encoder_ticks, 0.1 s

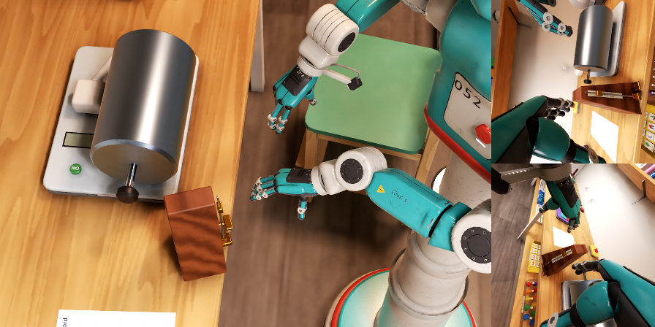R joints -51 26 24 136 32 -51 4, 167 -250 1040, 0 0 -100, 100 0 0, 63, tips 10 -8 81, 16 69 82, 4 70 83, -6 27 44, -14 26 40. L joints 34 -2 -84 79 -10 -48 27, 279 -153 1012, 45 1 -89, -40 90 -19, 63, tips 10 8 81, 14 -69 82, 3 -70 83, -8 -70 80, -19 -69 68. Torso joints 591. Camera 640 278 2155, -28 -40 -87, -78 62 -4
1462,2340,2319,3592,2408,1469,2095,63,10,-8,81,16,69,82,4,70,83,-6,27,44,-14,26,40,2430,2025,1088,2947,1929,1505,2353,63,10,8,81,14,-69,82,3,-70,83,-8,-70,80,-19,-69,68,591

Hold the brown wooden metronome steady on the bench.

1462,2340,2319,3592,2408,1469,2095,63,10,-8,81,15,69,82,4,70,83,-6,27,44,-14,26,40,2483,1987,1050,2852,1982,1607,2288,63,10,8,81,14,-69,82,3,-70,83,-8,-70,80,-19,-69,68,591
